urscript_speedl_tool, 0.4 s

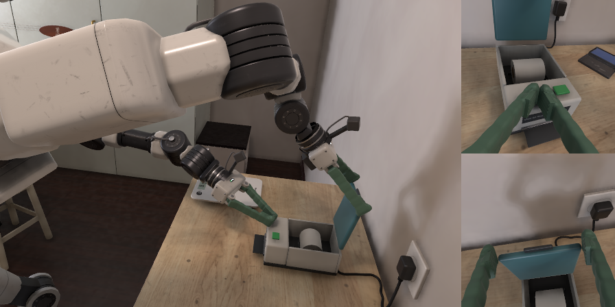R 321 427 681, 70 70 -9, -14 0 -99, 119. L 138 551 726, 80 37 -47, -51 0 -86, 0. Camera 1419, 3 45 89, 100 -6 0

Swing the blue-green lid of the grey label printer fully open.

speedl(in_tool([0.003, 0.000, -0.006, 0.00, 0.01, 0.00]), a=5) # right
rq_move(0) # right
speedl(in_tool([0.007, -0.001, -0.006, 0.00, 0.00, 0.00]), a=5) # left
rq_move(254) # left
